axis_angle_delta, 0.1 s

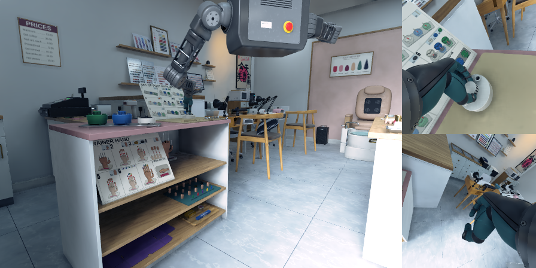R 544 -333 1260, 1 0 -100, 100 -1 1, 11, tips 17 29 107, 17 65 108, 7 44 74, -10 40 66. L 643 227 848, -1 1 -100, -100 0 1, 29, tips 15 -24 124, 24 -68 125, 6 -68 125, -10 -40 62. Base. Camera -900 531 916, 96 -25 -15, -25 -97 0

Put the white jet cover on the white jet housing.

right position: 0.0 0.0 0.0; gripper: 1.1; thumb: 0.0 -0.1 0.0; index: 0.0 0.0 0.0; middle: 0.0 0.0 0.0; ring: 0.0 0.0 -0.1
left position: 0.0 0.0 0.0; gripper: 1.4; thumb: 0.2 -2.6 -0.8; index: -0.2 1.1 -0.3; middle: 0.0 1.2 -0.5; ring: 0.0 0.0 -0.3
base: 0.0 0.0 0.0
